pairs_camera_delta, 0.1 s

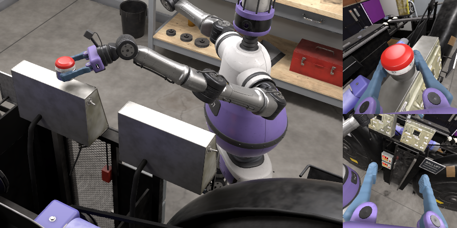R -98 -520 2145, -21 88 -42, -98 -16 14, 100. L -338 -141 1645, -94 34 0, -24 -64 73, 59. Camera 2510, 4 -76 -65

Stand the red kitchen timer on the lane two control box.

R: position x=+0 y=+0 z=+0 | L: position x=+14 y=+4 z=-6 rotation rx=+0.0 ry=-0.8 rz=-0.7 grip=-9
